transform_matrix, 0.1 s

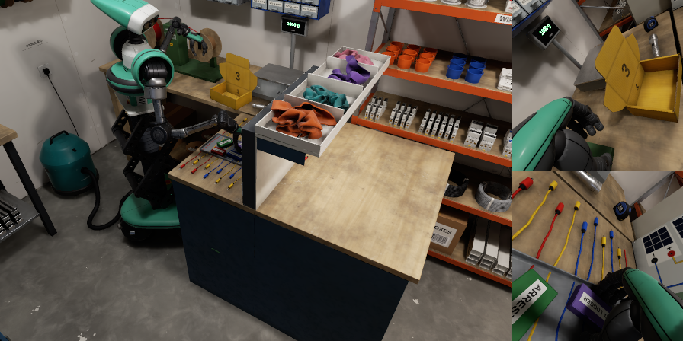R 333 -519 885, 3 -17 -99, 99 16 0, 56, tips 15 11 124, 21 82 125, 4 82 126, -13 83 122, -28 84 109. L 437 217 1100, 7 -2 -100, -91 41 -7, 35, tips 15 -22 124, 21 -71 126, 4 -72 125, -12 -72 121, -27 -74 109. Base. Camera -411 -1876 1982, 40 66 -63, 86 -51 1
right matrix: -0.160 0.987 0.032 0.333 0.972 0.163 -0.169 -0.519 -0.172 0.004 -0.985 0.885; gripper: 0.056; thumb: 0.015 0.011 0.124; index: 0.021 0.082 0.125; middle: 0.004 0.082 0.126; ring: -0.013 0.083 0.122; little: -0.028 0.084 0.109
left matrix: -0.407 -0.911 0.066 0.437 -0.914 0.406 -0.024 0.217 -0.005 -0.070 -0.998 1.100; gripper: 0.035; thumb: 0.015 -0.022 0.124; index: 0.021 -0.071 0.126; middle: 0.004 -0.072 0.125; ring: -0.012 -0.072 0.121; little: -0.027 -0.074 0.109
base: 0.000 0.000 0.000

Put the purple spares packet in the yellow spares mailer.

right matrix: -0.159 0.987 0.032 0.333 0.972 0.162 -0.170 -0.519 -0.173 0.004 -0.985 0.885; gripper: 0.054; thumb: 0.015 0.013 0.124; index: 0.021 0.080 0.125; middle: 0.004 0.081 0.125; ring: -0.013 0.081 0.122; little: -0.028 0.081 0.109
left middle: 0.004 -0.071 0.125; ring: -0.012 -0.072 0.122; little: -0.028 -0.073 0.109
